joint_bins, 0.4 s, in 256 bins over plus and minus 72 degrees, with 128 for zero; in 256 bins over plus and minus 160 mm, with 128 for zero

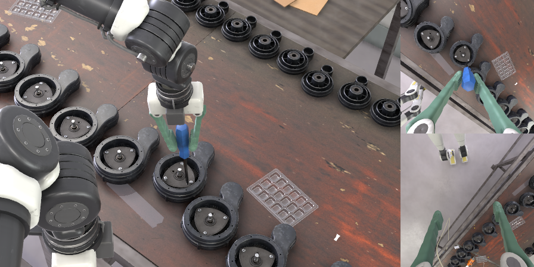R joints 156 -9 -92 87 -83 39 -172, 425 86 405, 0 0 -100, 0 100 0, 124. L joints -29 131 40 92 -64 14 30, 600 503 202, 11 6 -99, 98 -15 10, 23. Torso joints 465. Camera 503 -343 1241, 10 64 -77, 99 -12 3

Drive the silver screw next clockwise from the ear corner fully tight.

128 128 128 128 128 128 128 255 121 125 139 125 121 124 201 0 129
